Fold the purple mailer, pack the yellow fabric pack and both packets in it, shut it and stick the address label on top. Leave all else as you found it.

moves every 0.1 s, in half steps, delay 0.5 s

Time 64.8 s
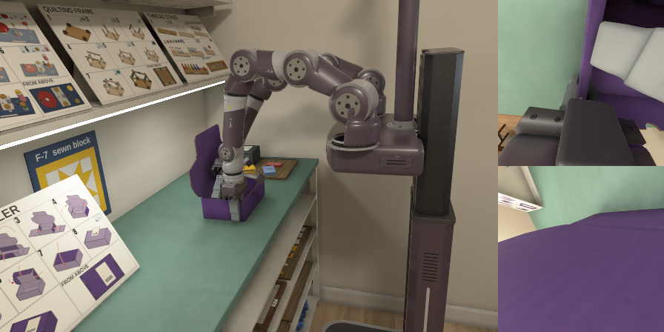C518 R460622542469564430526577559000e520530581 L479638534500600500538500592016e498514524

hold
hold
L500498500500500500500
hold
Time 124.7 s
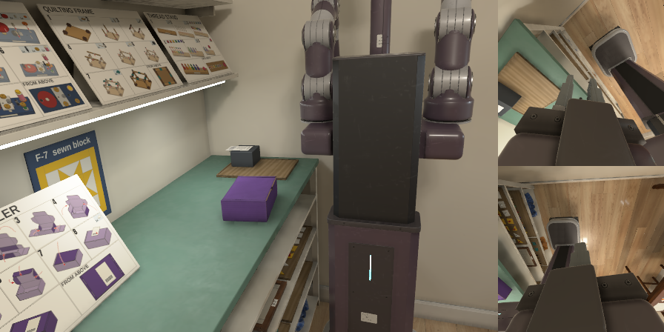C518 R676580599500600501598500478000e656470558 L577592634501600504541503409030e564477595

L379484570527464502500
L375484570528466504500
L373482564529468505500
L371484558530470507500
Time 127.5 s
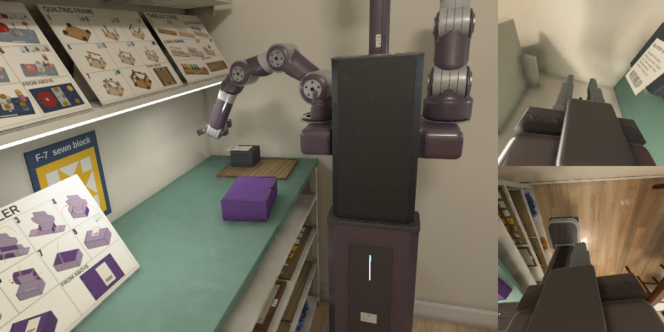C518 R676580599500600501598500478000e656470558 L468584674521502598504600497030e492527596

L464498512
hold
hold
hold
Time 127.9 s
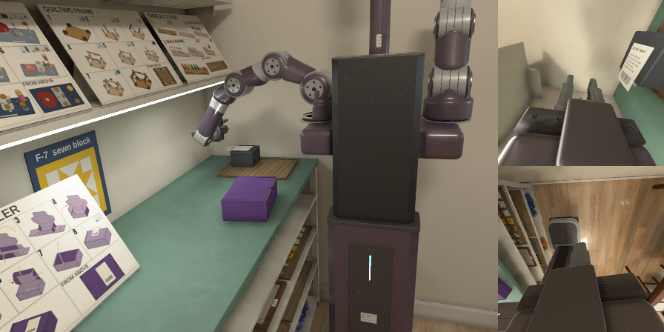C518 R676580599500600501598500478000e656470558 L465586671533500594500600500030e488534594

L502498499
hold
L502498499
L503496500
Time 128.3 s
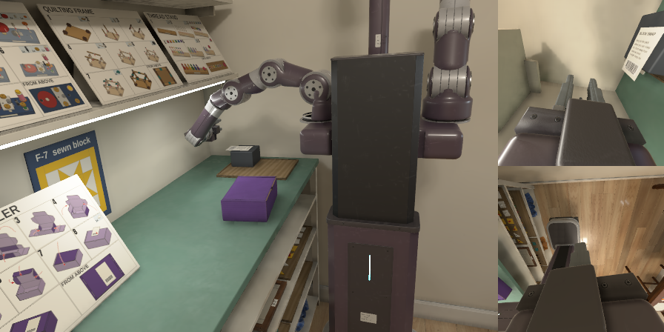C518 R676580599500600501598500478000e656470558 L459586673533500594500600500030e486541595

hold
hold
hold
hold
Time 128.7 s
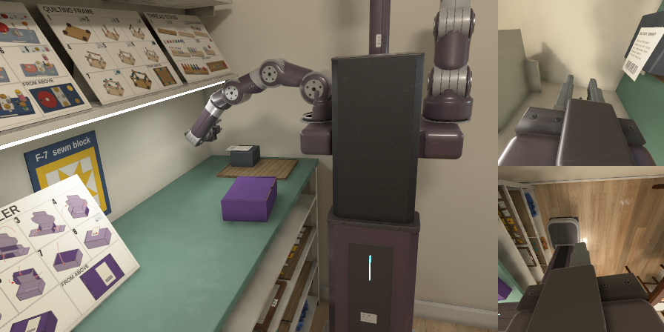C518 R676580600500600500598500478000e656470558 L458586673533500594500600500030e486541595

R500508497e500508500 L503508498e498510501
R500524497e500524500 L503522498e498526501
R502540499e501538504 L502538499e500542500
R502548499e502542506 L502546499e500552500
R502544499e501540504 L502542499e498546501
R503538498e500538500 L502536499e498540501
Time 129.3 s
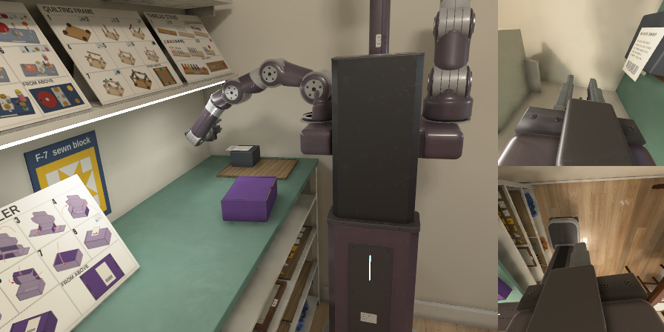C518 R676580599500600501598500478000e656470558 L459586674533500594500600500030e486540595

R503536498e499538498 L500534497e500538500
R500538497e500538500 L502536496e500540500
R500536497e499536498 L500534497e500538500
R502528499e498534497 L502528499e500532500
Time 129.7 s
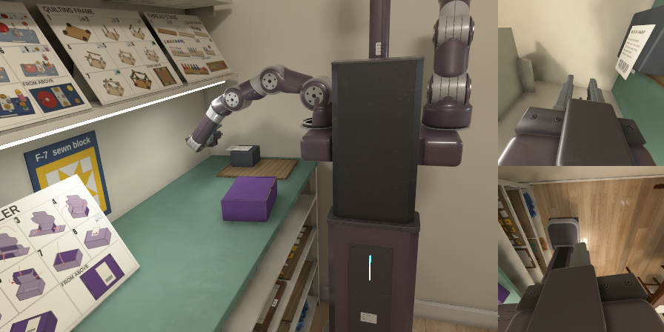C518 R676588599500600500598500478000e657479559 L459595674533500594500600500030e486550595

R502516499e496526491 L502514499e500520500
hold
hold
hold
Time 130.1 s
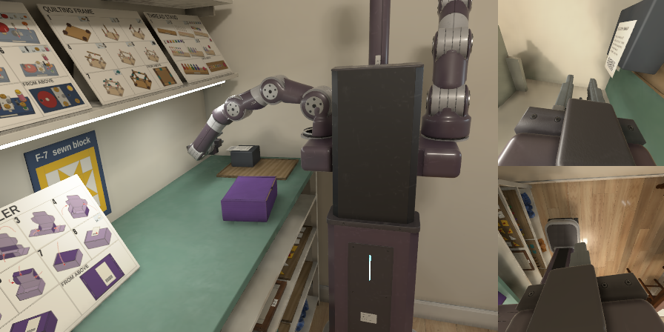C518 R676596599500600501598500478000e657485559 L459602673533500594500600500030e486556595

hold
L503524500
L505548504
L508558507
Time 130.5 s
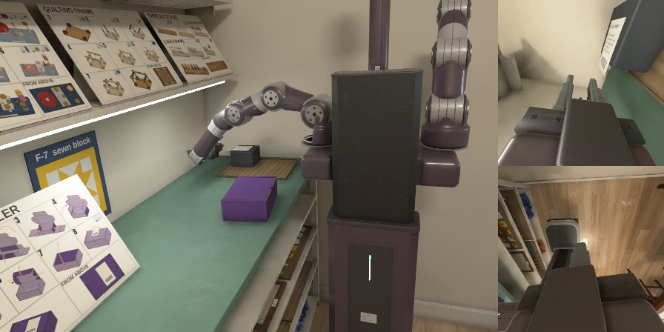C518 R676599599500600501598500478000e656490558 L459605674533500594500600500030e486560595

L510552513502498499500
L513538527
L516524541
L516510543
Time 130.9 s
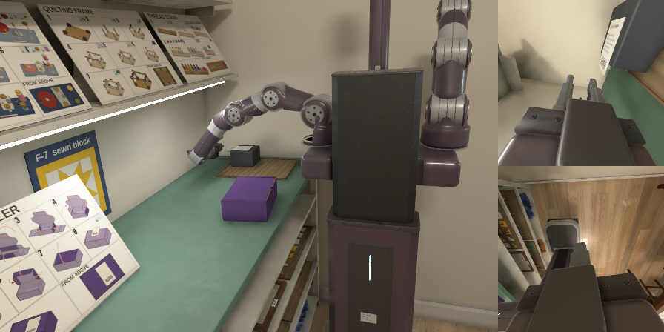C518 R676600599500600501598500478000e656490558 L459609674533500594500600500030e486565596

L514502537
L513496530
L511496524
L505496514
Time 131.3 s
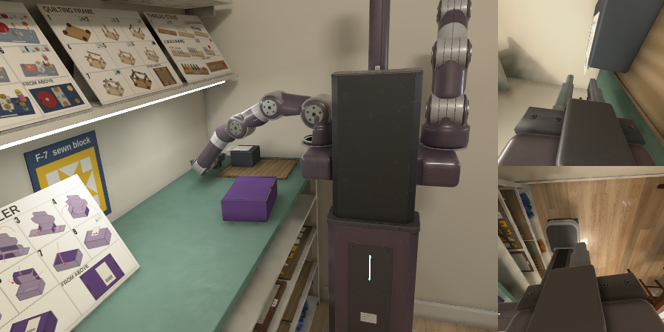C518 R676599599500600501598500478000e656490558 L461619678533499594501600500030e488576599

L502498503
hold
L503498498501500502470
hold
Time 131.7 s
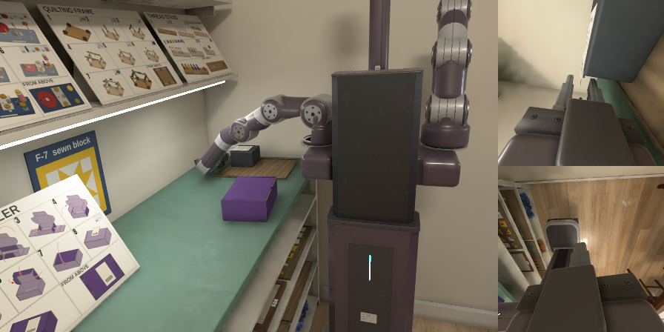C518 R676600600500600500598500478000e656490558 L463620686533499594501600500030e490578602

hold
hold
hold
hold
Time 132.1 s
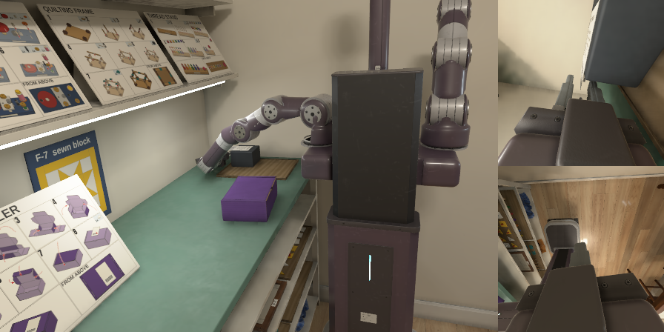C518 R676600599500600500598500478000e656490558 L464620688533499594501600500027e490578603

L500488497
L502472496
L510442493
L521422489
L548428481
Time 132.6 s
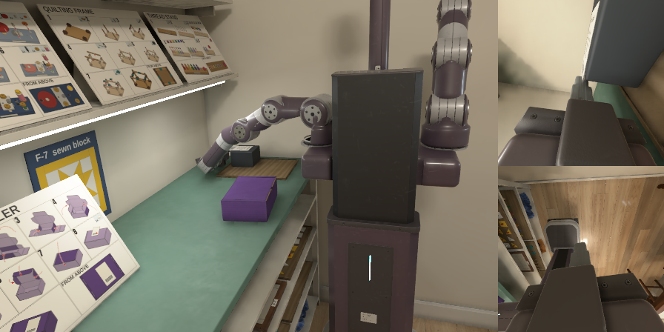C518 R676600599500600501598500478000e656490558 L464620688533499594500600501000e490578603

L578452470500504500500
L594472465500514503500
L600480463500526507500
L602486462502534509500
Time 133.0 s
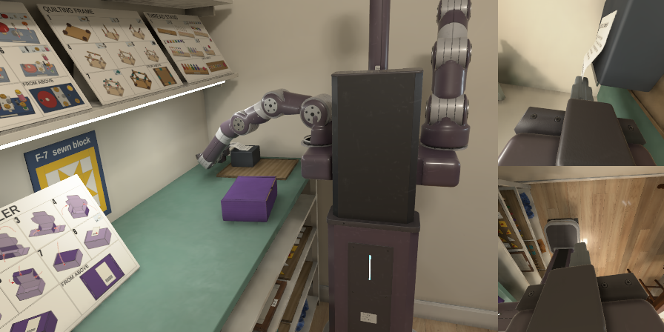C518 R676600600500600500598500478000e656490558 L466610687532499595500600501000e490565603

L601488461503536508500
L604490461503536508500
L605492460504536509500
L605494460506536508500
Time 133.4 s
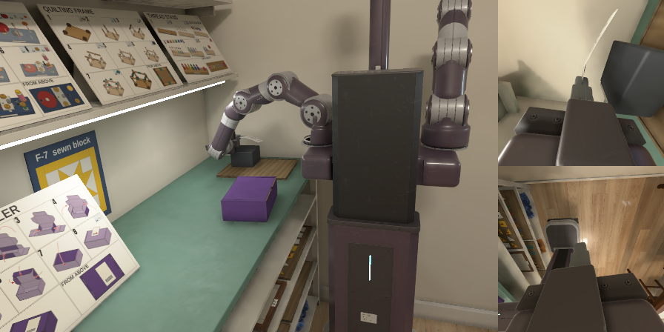C518 R676600599500600500598500478000e656490558 L481604681537500593498600500000e494551602

L605494460505536506500
L605494460505536506500
L604496458506536508500
L604496458506536508500
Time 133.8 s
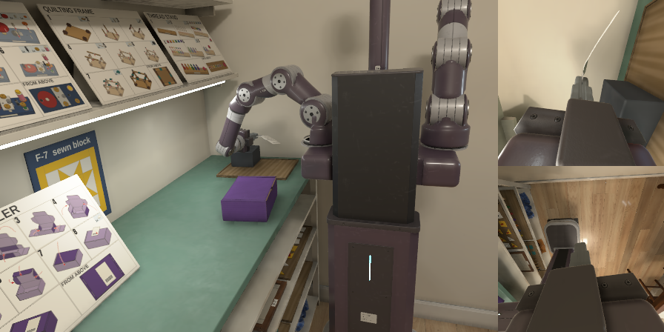C518 R676600599501600500598500478000e656490558 L505602673560502580492600504000e499543603

L602494459506536505500
L602494459506536505500
L602496459506534505500
L601496461506534505500
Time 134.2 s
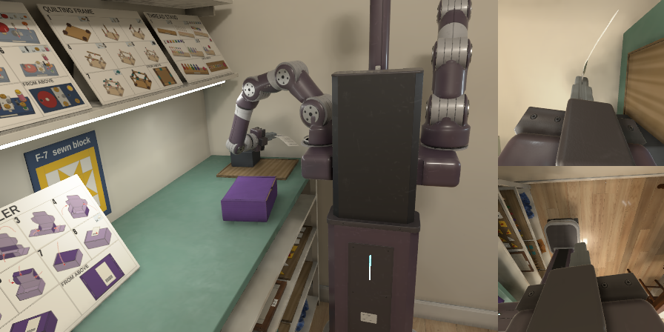C518 R676600600501600500598500478000e656490558 L526601665577503564489599510000e505540605

L599496462508534504500
L596494461508532504500
L596494461508532504500
L594494461508532504500
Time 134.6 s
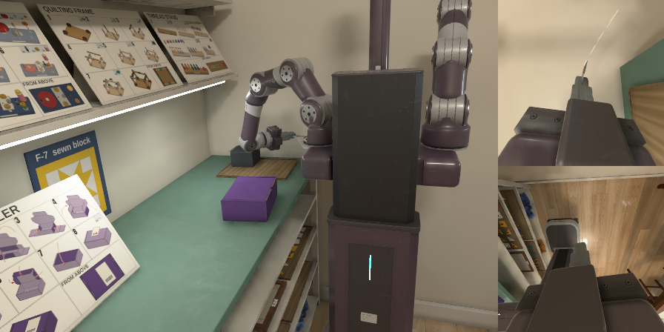C518 R676600600501600500598500478000e656490558 L544601658589504546488598516000e511537608

L592496462507530502500
L589496465507528502500
L584494466508528501500
L583492467508528501500
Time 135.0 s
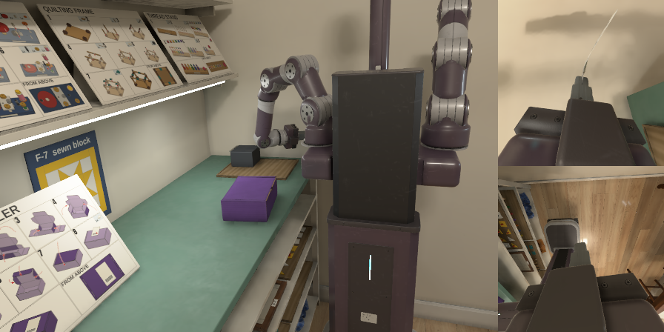C518 R676600600501600500598500478000e656490558 L565600651597505525489596524000e520535613

L581494468507526500500
L577494469506526501500
L573494470506524501500
L569494472506520501500
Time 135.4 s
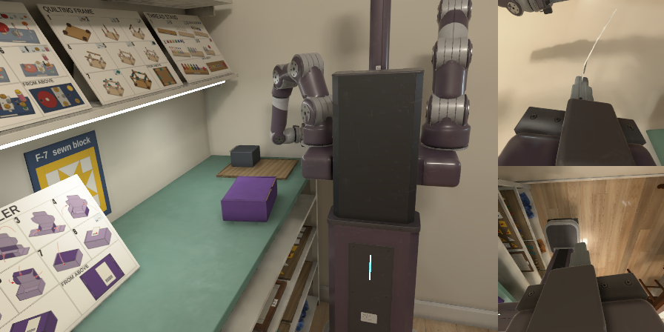C518 R676600600500600500598500478000e656490558 L586599643600506502494595532000e535532617

L568494473506516501500
L563494474504510499500
L556494477
L535496486
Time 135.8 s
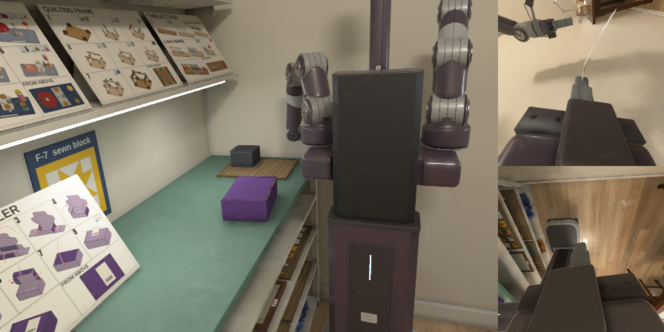C518 R676600599500600500598500478000e656490558 L600599637599507486499593536000e544532619

L512498493
hold
hold
hold
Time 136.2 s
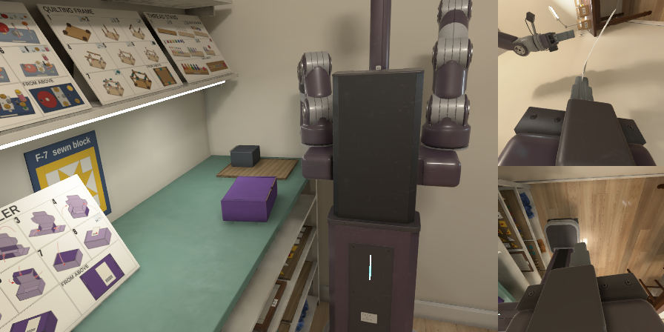C518 R676600599500600500598500478000e656490558 L615598632597507477503592539000e556530619

hold
L500498497
L499498496
hold
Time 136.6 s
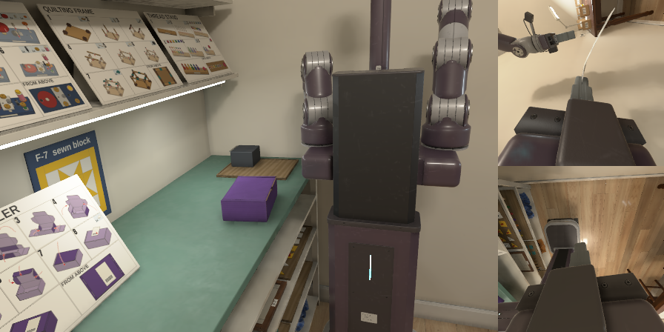C518 R676600599500600500598500478000e656490558 L616598631597507477503592539000e558530619

hold
hold
B500499502
B499497510
B497495522
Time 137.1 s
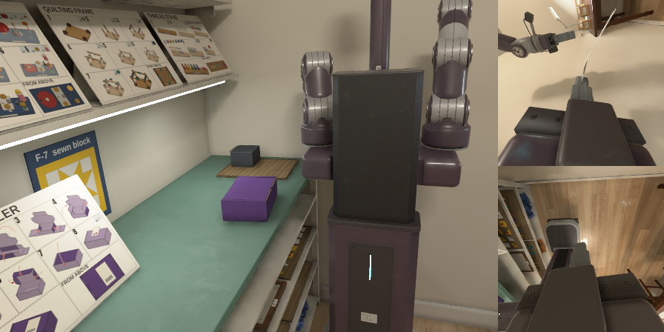C518 R676600599500600501598500478000e656490558 L616598631597507477503592539000e558530619

B496492534
B495489544
B494486554
B493484562
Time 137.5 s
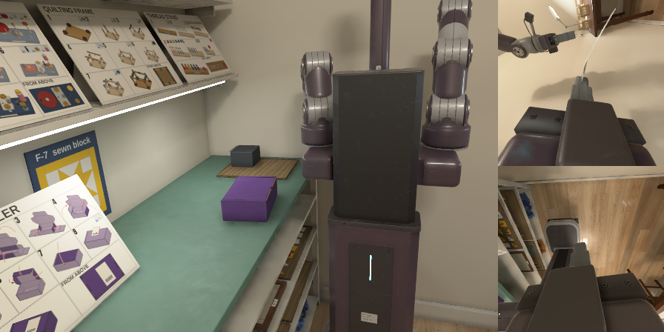C518 R676600600500600500598500478000e656490558 L616598631597507477502592539000e557530619

B493482570
B493480575
L502498499 B492479579
B492479582
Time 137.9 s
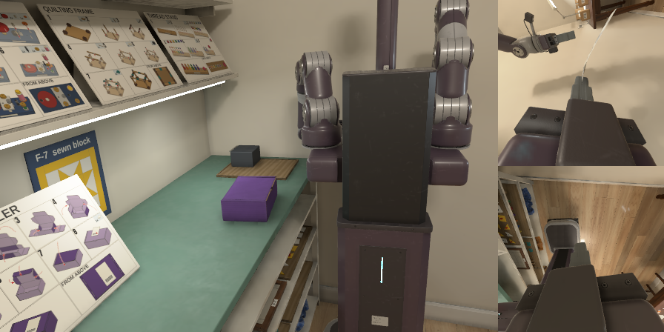C518 R670600606500600501600500491000e656490562 L606598630599507490497592539000e550530610

B492479582
B492479580
B492480577
B493481572
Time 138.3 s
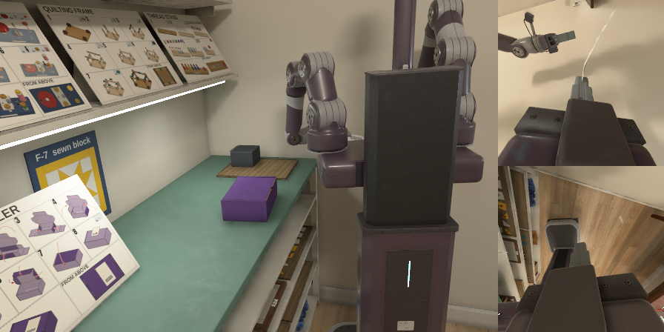C518 R658600616500600501599500512000e654490570 L592598625599507511489592537000e541530594

B493483565
B494485557
B495488548
B496490538
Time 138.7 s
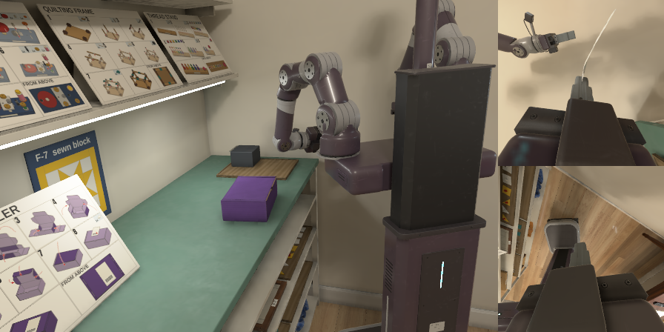C518 R644600623500600501594500535000e650490577 L577598617594507534481592534000e535530574

B497493526
B498497514
B500500507
B502501511
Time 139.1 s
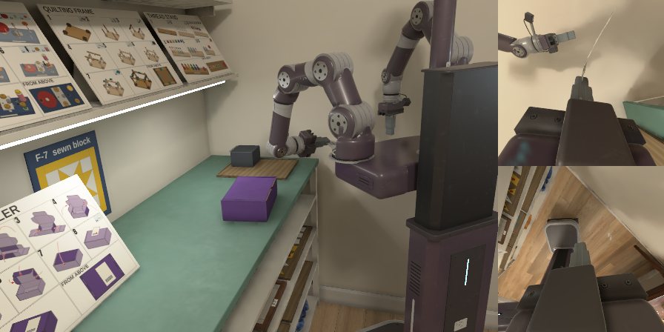C518 R633600626500600501586500551000e646490582 L568598609587507550475592530000e533530559

B505502521
B508504533
B511506544
B513507555
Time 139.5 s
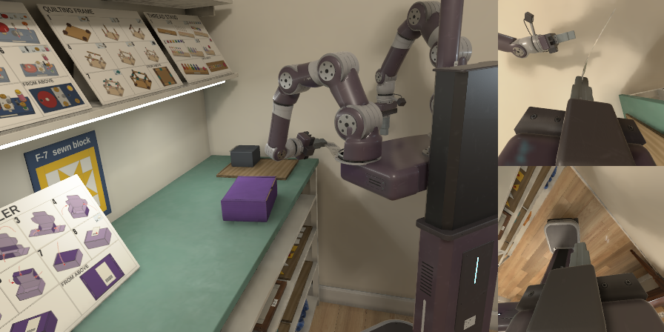C518 R629600627500600501583500555000e645490583 L565598606584507554474592529000e533530554

B514508564
B516509571
B517510576
B518511579
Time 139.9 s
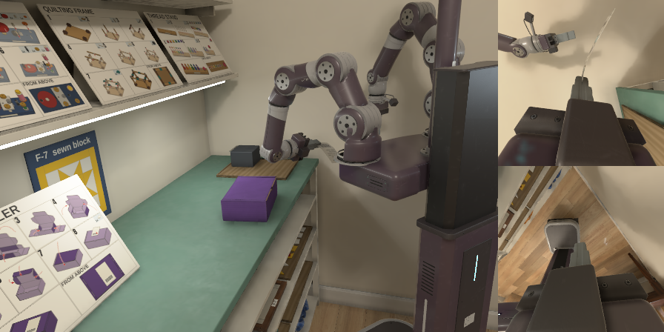C518 R617600629500600501578500562000e636490587 L555598602579507561471592526000e527530549

B518511581
B518511581
B517511580
B517510576
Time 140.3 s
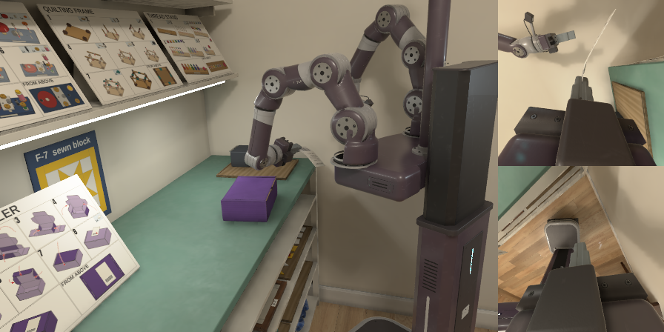C518 R588600630500600501564500577000e616490593 L533598592565507576467592520000e517530534

B516509570
B514508563
B512507554
B510505544
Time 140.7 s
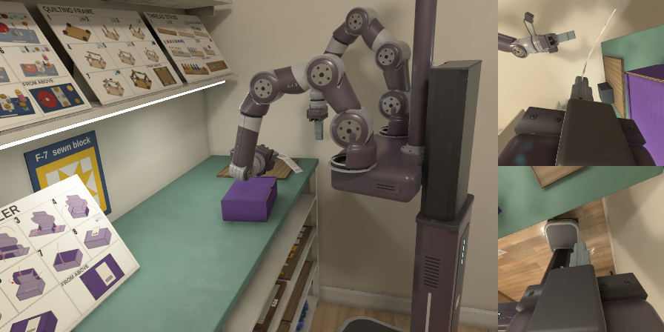C518 R555600624500600500545500590000e591490595 L510598574545507589463592512000e509530513

B508504533
B505503522
B502501510
hold
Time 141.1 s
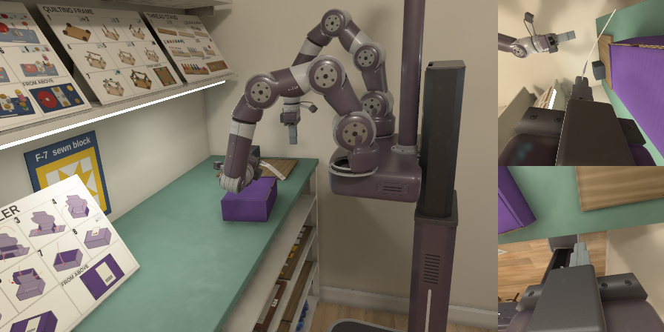C518 R531600614500600500527500596000e571490592 L496598556528507596462592505000e506530497

hold
hold
hold
hold
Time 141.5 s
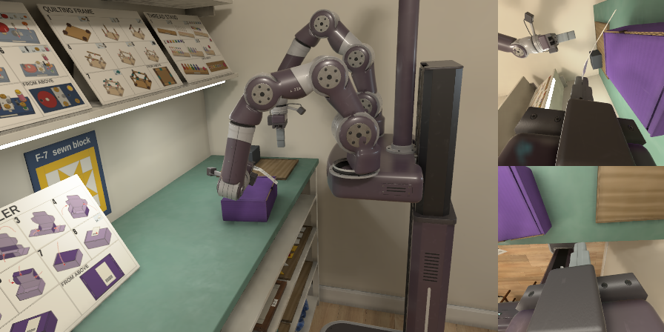C518 R522600609500600500520500598000e565490590 L492598549521507597461592502000e505530491

hold
hold
R488508464 L480498510
R470518427 L456500521
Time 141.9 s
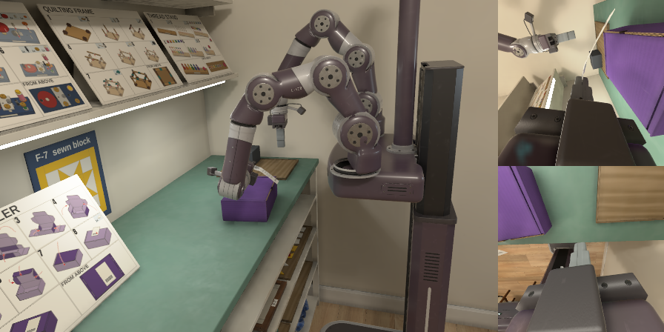C518 R522600609499600500520500598000e564490590 L492598549521507597461592502000e505530490

R459524408 L446514521
R460526405 L449528519
R461526404 L464544512
R464524404498502501500 L478554507
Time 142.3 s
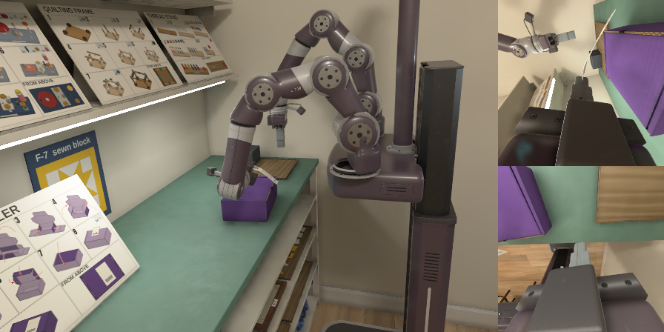C518 R522600607499600500520500598000e563490589 L490597550521507597461592502000e505530491

R463524405 L487556503
R462524408 L490552503
R463524412 L490544503
R467522417 L492532503
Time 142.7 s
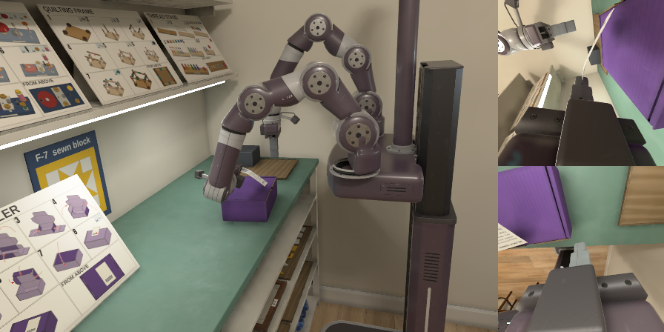C518 R513606587500600501520499598000e556494581 L480603554522507597461592502000e499539494

R469520423 L498516501
R473518432
R486520458
R495522484
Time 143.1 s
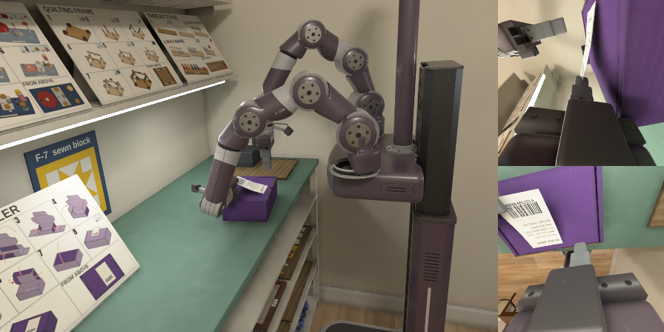C518 R505611568500600501521499598000e548499572 L477614555522507597461592502000e496549494

R502524499 L501498502
R501524502
R503520500
R503514500
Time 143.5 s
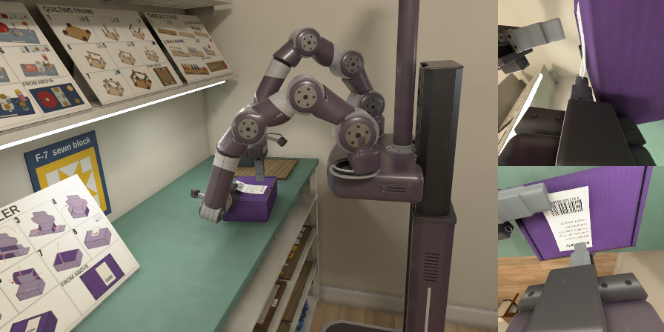C518 R499615556500600501521499598000e543503565 L477616555522507597461592502000e496551494

R503508500
hold
hold
R501502502
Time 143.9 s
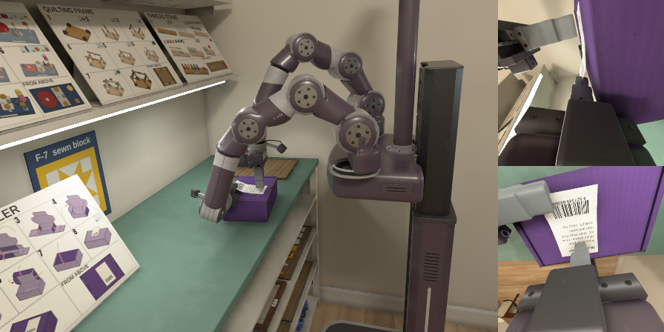C518 R499621555500600500521500598000e540508564 L477616555522507597461592502000e496551494

R501504502
R501504502
hold
hold
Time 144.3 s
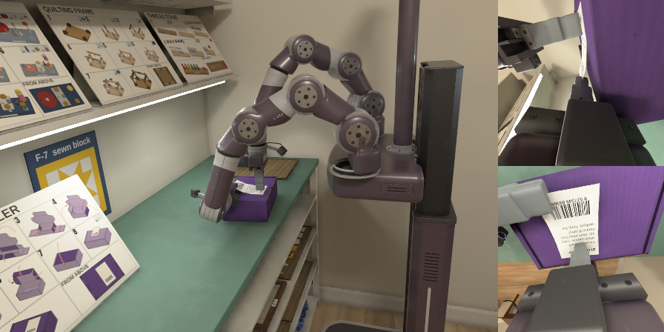C518 R499622555500600500521500598000e539508564 L477616555521507597461592502000e496551494

L503494500500500500512
L503488500
hold
R503504500500500500530 L499494498
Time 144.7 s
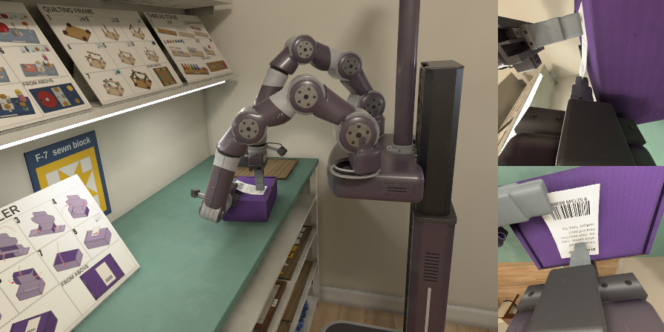C518 R499622555500600500521500598000e539508564 L477616555521507597461592502000e496551494

L496496488
R503502500500500500540 L496496475
R503502500502500499530 L496494468
L495492464500500500510
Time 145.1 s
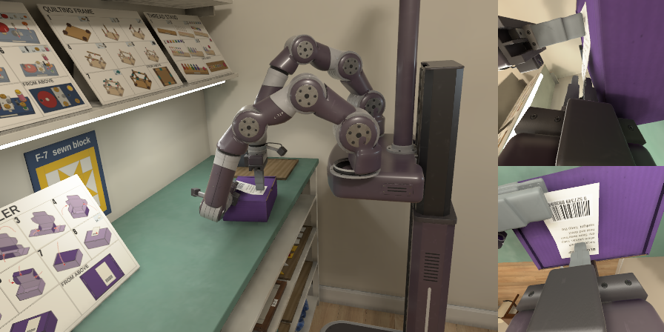C518 R499622555499600500521500598000e539508564 L477615555521507597461592502012e496551494

L491484449
L486474433500500500514
R504494502 L485462428
R498486504 L486452433500502500509
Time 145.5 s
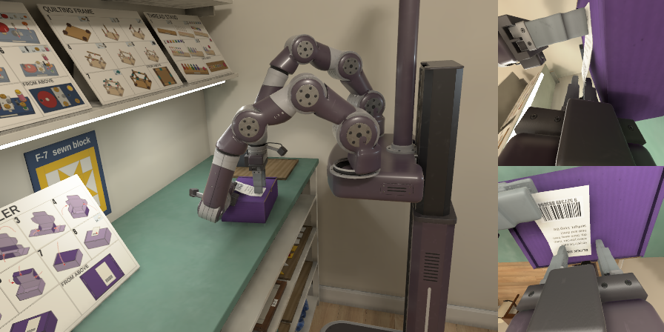C518 R499622555499600500521500598060e539508564 L476615551521507597461592502012e496550492

R467484510 L488446439
R443492514 L489442440500500500510
R454506512 L489442440
R482514506 L489446443
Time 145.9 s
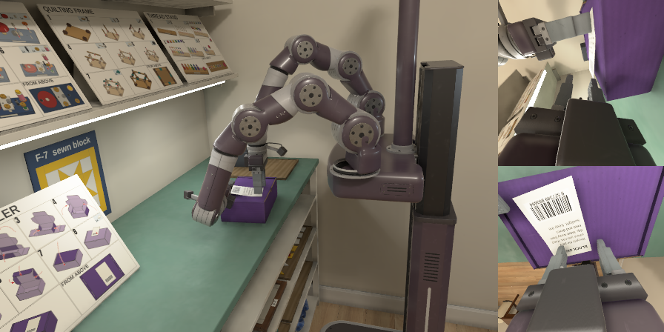C518 R499622555499600500521500598060e539508564 L473611539521507598461592502031e495548485

R500510500 L495462464
hold
hold
R504504502499500498470
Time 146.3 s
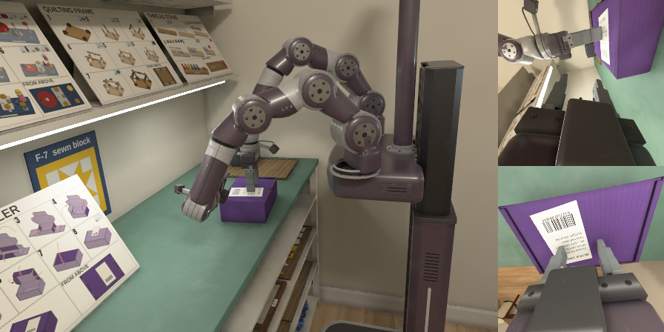C518 R490620557500600501521499598060e536511565 L470599524521507598462592501050e498539475

hold
hold
hold
R505502504502500499470
